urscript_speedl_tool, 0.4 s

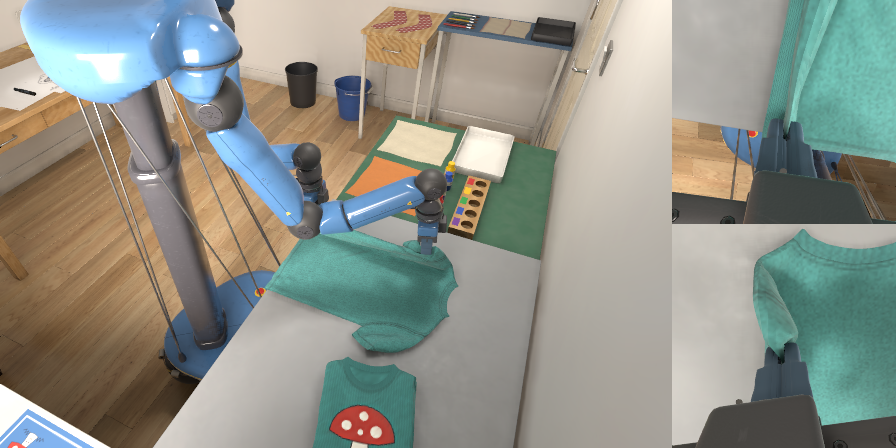R 251 861 827, 10 99 1, -19 3 -98, 3. L -57 898 981, 8 100 -6, -41 -2 -91, 4. Base. Camera 958, 0 68 73, 100 -1 0

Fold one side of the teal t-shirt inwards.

speedl(in_tool([0.005, -0.029, 0.001, 0.00, 0.00, 0.00]), a=5) # right
rq_move(251) # right
speedl(in_tool([-0.001, -0.030, -0.002, 0.00, 0.00, 0.00]), a=5) # left
rq_move(252) # left
set_base([-0.014, -0.019, 0.000])
